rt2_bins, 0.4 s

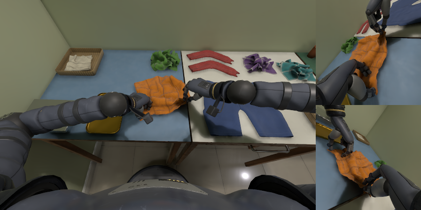R 454 -129 53, 18 18 -97, 69 68 26, 0, tips 15 39 125, 25 49 125, 7 51 127, -10 43 56, -22 42 51. L 404 62 14, 0 0 -100, -88 47 -1, 40, tips 15 -19 124, 24 -74 125, 6 -74 125, -10 -40 66, -21 -39 60. Base. Head 0 57. Camera 120 0 515, 54 0 -84, 0 -100 0

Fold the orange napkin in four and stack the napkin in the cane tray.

0 128 128 128 128 128 128 255 128 128 128 128 128 128 128 128 128 128 128 128 128 128 128 128 128 128 128 128 128 181 128 125 128 128 132 128 128 132 128 128 128 128 128 128 128 128 128 128 128 128
